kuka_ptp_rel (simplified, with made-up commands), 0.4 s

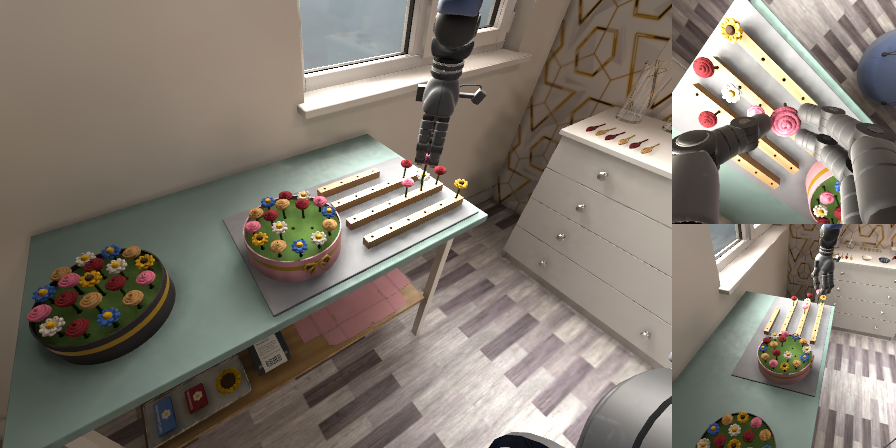R joints 136 53 -131 108 -80 22 -7, 701 -436 213, 1 -1 -100, -81 58 -1, 25, tips 0 -24 175, 15 24 177, -15 23 177. Torso joints 574. Base. Camera 134 -31 596, 70 -22 -68, -30 -96 0

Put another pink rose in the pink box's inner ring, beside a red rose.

PTP_REL {A1 -2.61, A2 -5.99, A3 4.48, A4 4.09, A5 2.99, A6 1.08, A7 11.18}
GRIP(10.9)
SET_thumb({thumb_x 0.0, thumb_y -2.1, thumb_z 1.1})
SET_index({index_x 0.0, index_y 1.1, index_z 0.3})
SET_middle({middle_x 0.0, middle_y 0.9, middle_z 0.2})
